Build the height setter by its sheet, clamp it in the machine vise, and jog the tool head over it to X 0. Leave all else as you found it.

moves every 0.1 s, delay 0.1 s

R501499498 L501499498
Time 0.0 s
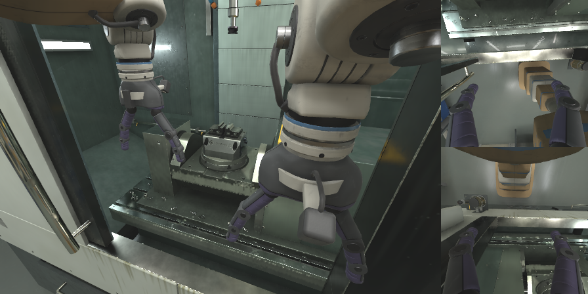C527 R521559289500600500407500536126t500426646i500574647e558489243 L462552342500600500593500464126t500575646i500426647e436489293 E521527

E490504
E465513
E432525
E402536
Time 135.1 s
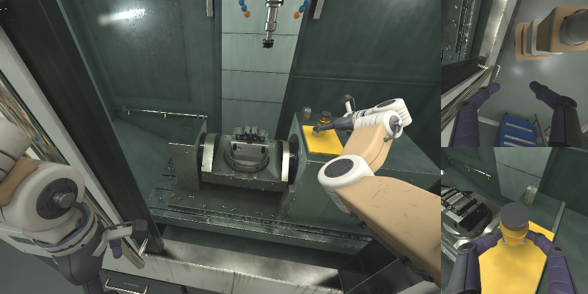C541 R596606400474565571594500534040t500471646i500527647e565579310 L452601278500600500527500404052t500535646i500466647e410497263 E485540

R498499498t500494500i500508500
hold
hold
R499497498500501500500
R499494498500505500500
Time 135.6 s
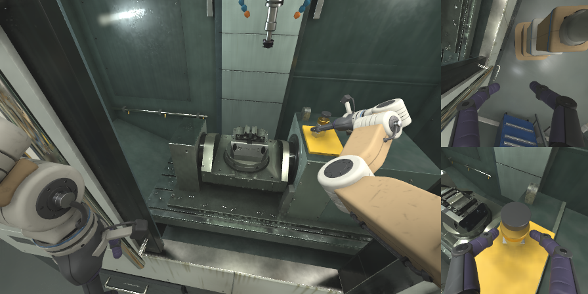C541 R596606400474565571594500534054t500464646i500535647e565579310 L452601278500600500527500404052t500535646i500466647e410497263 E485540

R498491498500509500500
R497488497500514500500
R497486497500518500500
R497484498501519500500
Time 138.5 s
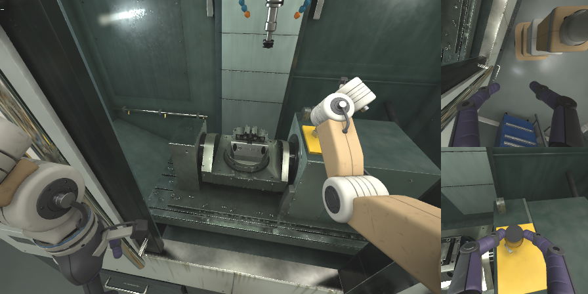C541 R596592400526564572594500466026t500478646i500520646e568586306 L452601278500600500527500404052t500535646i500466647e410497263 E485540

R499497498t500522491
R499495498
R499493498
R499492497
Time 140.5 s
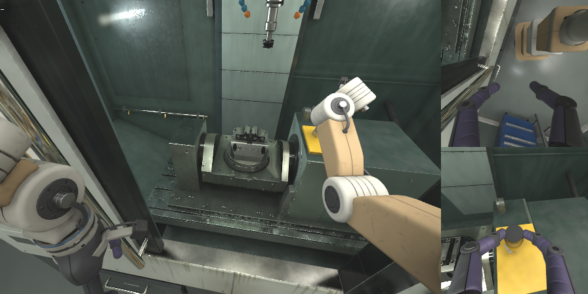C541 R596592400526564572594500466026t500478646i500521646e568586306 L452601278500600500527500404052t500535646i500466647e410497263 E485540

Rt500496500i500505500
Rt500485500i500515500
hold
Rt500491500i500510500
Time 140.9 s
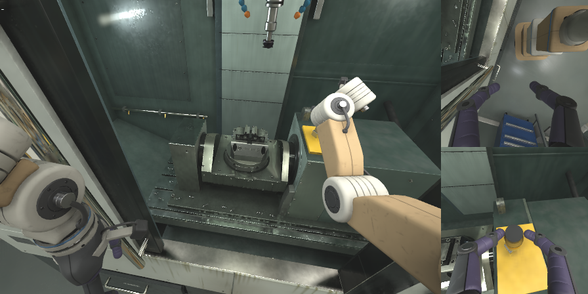C541 R596592400526564572594500466045t500468646i500530647e568586306 L452601278500600500527500404052t500535646i500466647e410497263 E485540

Rt500498500
hold
R498499497
R498502497503503498500
R498506497506506497500
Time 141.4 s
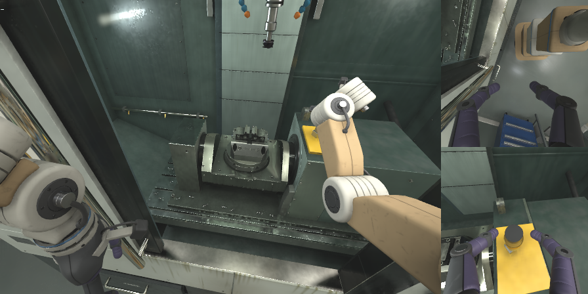C541 R596592400526564572594500466056t500463646i500536647e567587305 L452601278500600500527500404052t500535646i500466647e410497263 E485540

R498511498508509495500
R497514498509511494500
R497516498510512494500
R497516498511512494500
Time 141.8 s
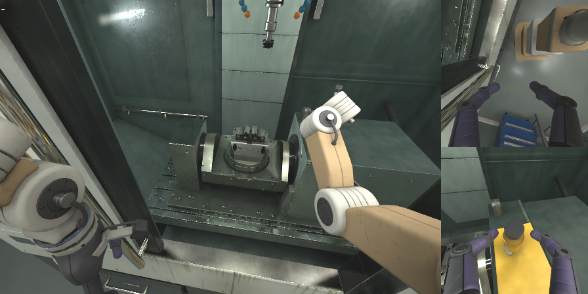C541 R595597400540553575589499454056t500463646i500536646e561593300 L452601278500600500527500404052t500535646i500466647e410497263 E485540

R497516498511511493500
R496514498511511494500
R497512497509509495500
R498507498506506496500
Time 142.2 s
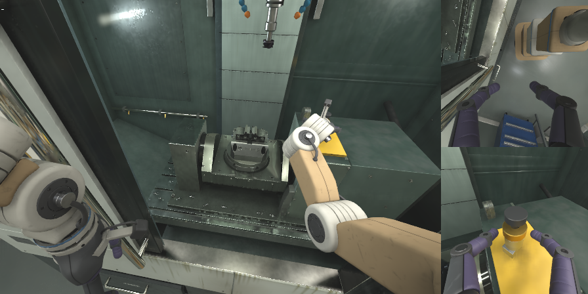C541 R595604400555538574580500440056t500463646i500536646e557596296 L452601278500600500527500404052t500535646i500466647e410497263 E485540

R499503498503503498500
hold
hold
hold
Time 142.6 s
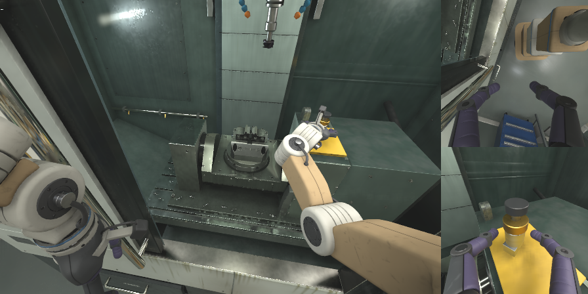C541 R595606400559534573578500437056t500463646i500536646e556596296 L452601278500600500527500404052t500535646i500466647e410497263 E485540

Rt500505500i500495500
hold
Ri500495500
Rt500505500i500495500
Rt500505500i500495500
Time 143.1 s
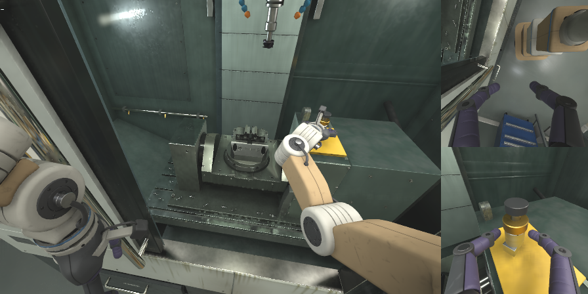C541 R595606400559534573578500437044t500470646i500530647e556596296 L452601278500600500527500404052t500535646i500466647e410497263 E485540

Ri500495500
Rt500505500i500495500
Rt500504500i500495500
Rt500504500i500495500
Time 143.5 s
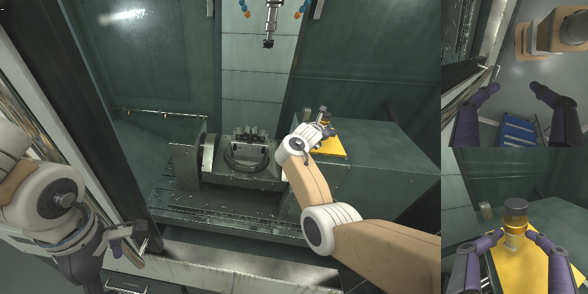C541 R595606400559534573578500437033t500475646i500525647e556596296 L452601278500600500527500404052t500535646i500466647e410497263 E485540

Rt500504500i500495500
Rt500505499i500492498
Rt500517493i500474489
Rt500528487i500459478
Rt500531484i500456474
R499494498t500531485i500455474
R499487497
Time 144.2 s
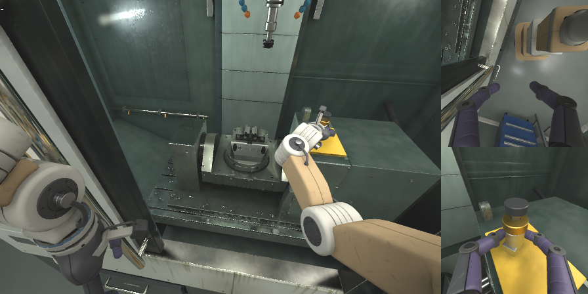C541 R595605400559535573578500437028t500478645i500522646e556596295 L452601278500600500527500404052t500535646i500466647e410497263 E485540

R499480498
R499477498
R499481497
R499489497
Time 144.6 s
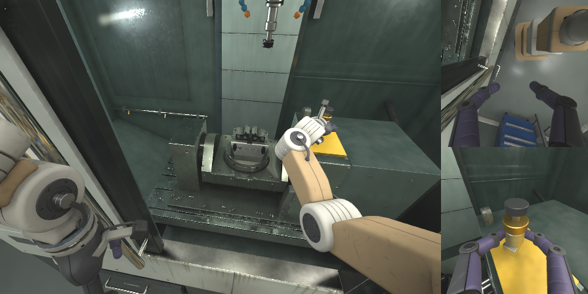C541 R595599399559535573578500437028t500478645i500522646e555594297 L452601278500600500527500404052t500535646i500466647e410497262 E485540

R499495498501501499500
hold
R499496498
hold
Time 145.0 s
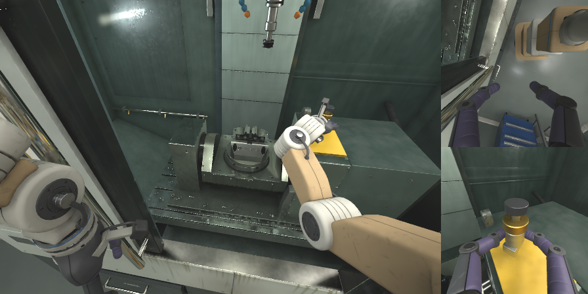C541 R595599400560534573577500436028t500478645i500522646e555594297 L452601278500600500527500404052t500535646i500466647e410497262 E485540

R495496498500497500500
R486497500501493500500
R477498502501489499500
R469498505502485498500
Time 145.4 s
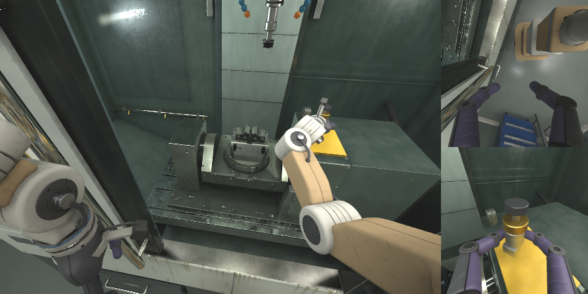C541 R590599401553533578582500443028t500478645i500522646e555596295 L452601278500600500527500404052t500535646i500466647e410497262 E485540

R465498506502483498500
R463498506502481499500e506510489
R464498506502482499500e507508491
R463498506502481499500
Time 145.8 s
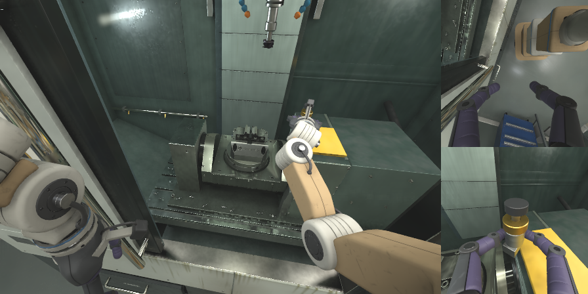C541 R573600405530530590595499468028t500478645i500522646e557601290 L452601278500600500527500404052t500535646i500466647e410497263 E485540

R464498507502481499500
R465497507502481498500
R464499506502482498500
R464498506502482499500
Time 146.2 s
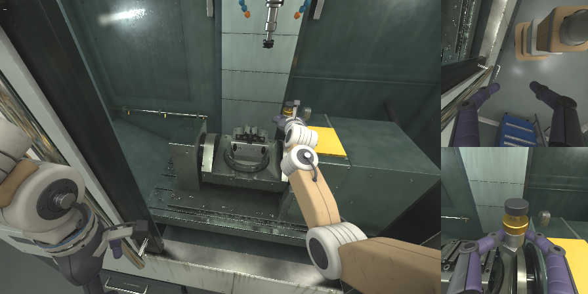C541 R558600409507528596600498493028t500478645i500522646e558603287 L452601278500600500527500404052t500535646i500466647e410497263 E485540

R463499507502481499500
R465499507502481499500
R464503508502481499500
R464508508502481499500
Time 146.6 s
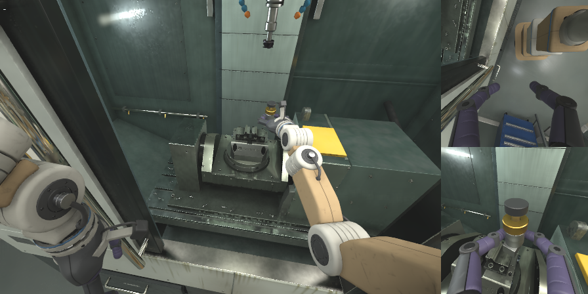C541 R542602413483526595598495519028t500478645i500522646e560602289 L452601278500600500527500404052t500535646i500466647e410497263 E485540

R468510507501483499500
R477508504501487500500
R485503501501492500500
R493500499501496500500
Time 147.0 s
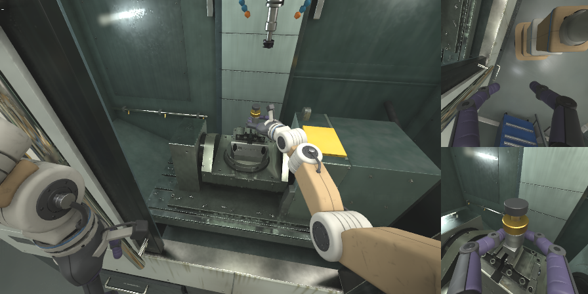C541 R533606414468525591594494534028t500478645i500522646e561599293 L452601278500600500527500404052t500535646i500466647e410497262 E485540

hold
hold
hold
R500496498
R500497498
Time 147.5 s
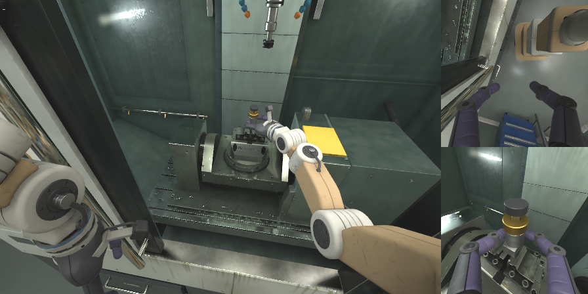C541 R533606415468525591594494535028t500478645i500522646e561598294 L452601278500600500527500404052t500535646i500466647e410497262 E485540

R499499498501500500500
R499503498502500501500
R498504497
R499504497
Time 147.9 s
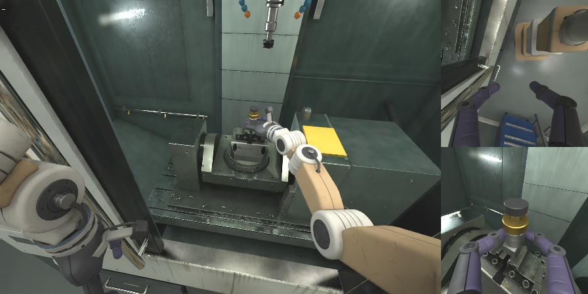C541 R533608415467523592594495535028t500478645i500522646e561599293 L452601278500600500527500404052t500535646i500466647e410497262 E485540

R499500496
R499499494
R499498496497500500500
R499498499494500501500
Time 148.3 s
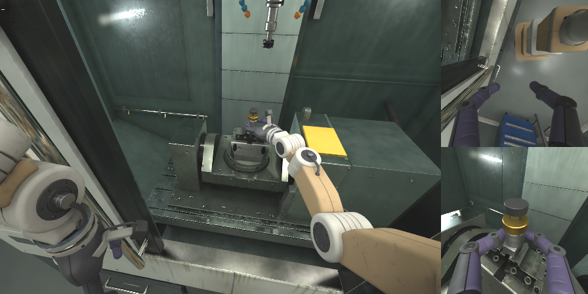C541 R533610414467525591594495535028t500478645i500522646e561599293 L452601278500600500527500404052t500535646i500466647e410497262 E485540

R500497501492500501500
R500498501493500501500
R500499501495500501500
R500499500
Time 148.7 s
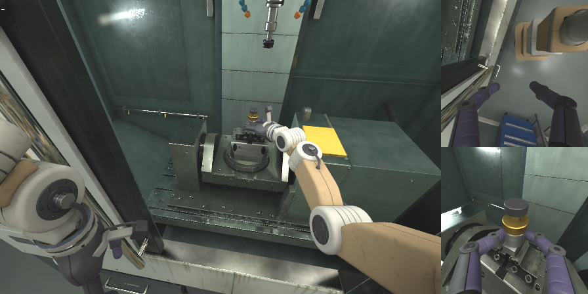C541 R533611415467533588594500535028t500478645i500522646e561596296 L452601278500600500527500404052t500535646i500466647e410497262 E485540

hold
hold
R500498498t500524490i500464483
Rt500508497i500487496
Rt500499500i500501500
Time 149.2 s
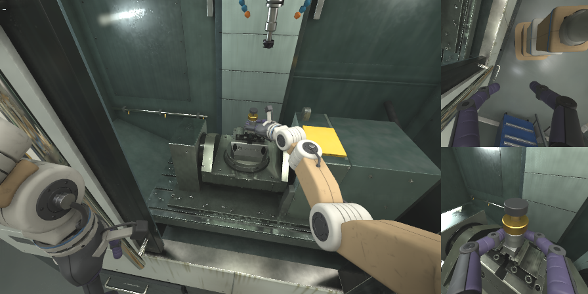C541 R533611416467533588594500535030t500477645i500523646e561596296 L452601278500600500527500404052t500535646i500466647e410497263 E485540

Rt500497500i500503500
Rt500496500i500505500
R499499498t500487500i500513500
hold
Rt500492500i500508500
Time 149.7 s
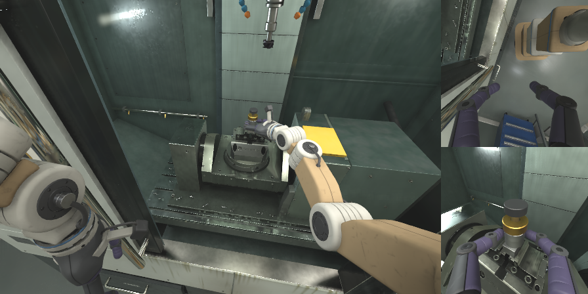C541 R533610416467533588594500535051t500466645i500533646e561596297 L452601278500600500527500404052t500535646i500466647e410498263 E485540

Rt500498501
hold
R500498496
R504497486
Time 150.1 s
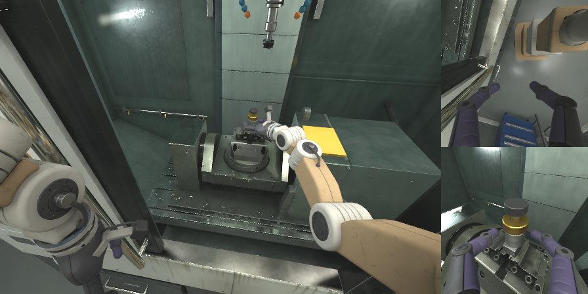C541 R533610415467533588594501535056t500464646i500536646e561596296 L452601278500600500527500404052t500535646i500466647e410498263 E485540

R508496472500500499500
R508495458500499499500e508525469
R506496448500498500500e508527462
R500497444501497500500e505525459
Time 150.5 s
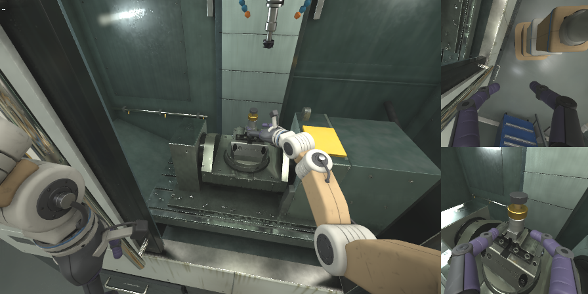C541 R536609401466534588593500536056t500464646i500536646e563606284 L452601278500600500527500404052t500535646i500466647e410497263 E485540

R494500443501496500500
R491506446501496500500
R491514447501496501500
R491523452501497501500
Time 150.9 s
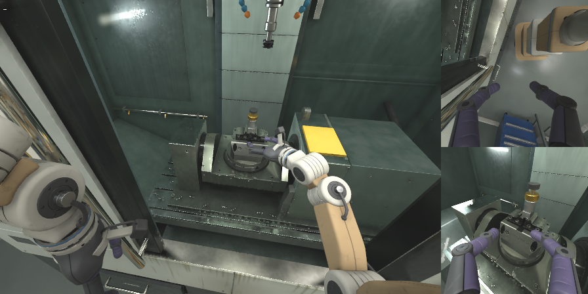C541 R533613376462532587591500541056t500464646i500536646e564614265 L452601279500600500527500404052t500535646i500466647e410498263 E485540

R492531456500497500500
R493536457500497500500
R494537458501497500500
R493537458501497500500
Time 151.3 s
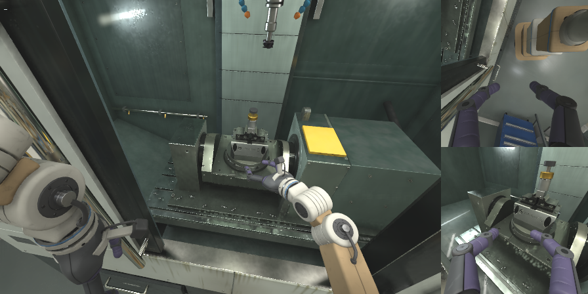C541 R530629359458532585590499544056t500464646i500536646e563616246 L452601279500600500527500404052t500535646i500466647e410498263 E485540

R493537458501497500500
R493536459501497501500
R494538457500497501500
R494537458500497500500
